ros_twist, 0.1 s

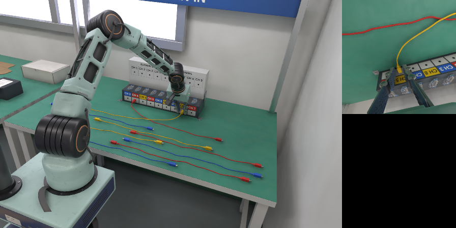R 684 -141 46, 49 -1 -87, 1 100 0, 26. Base. Camera -406 -434 674, 82 26 -50, 34 -94 6

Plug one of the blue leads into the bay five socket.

twist: {linear: {x: -0.019, y: 0.001, z: 0.046}, angular: {x: 0.00, y: 0.00, z: -0.09}}
gripper: {position: 0.026}
cmd_vel: {linear: {x: 0.000, y: 0.000}, angular: {z: 0.00}}
